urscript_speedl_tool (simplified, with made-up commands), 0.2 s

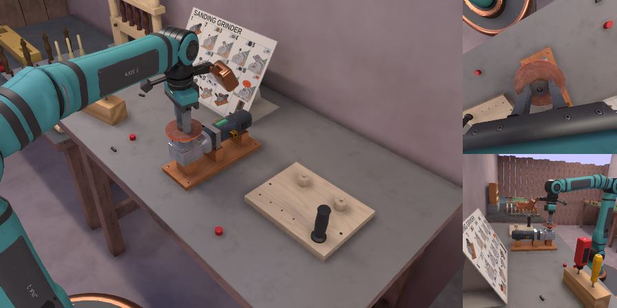R -126 635 912, 0 100 0, -51 0 86, 33. Base. Camera 810, 0 63 78, 100 0 0

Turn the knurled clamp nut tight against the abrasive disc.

speedl(in_tool([0.000, 0.000, -0.004, 0.00, 0.00, 0.54]), a=5)
rq_move(203)
set_base([0.000, 0.000, 0.00])
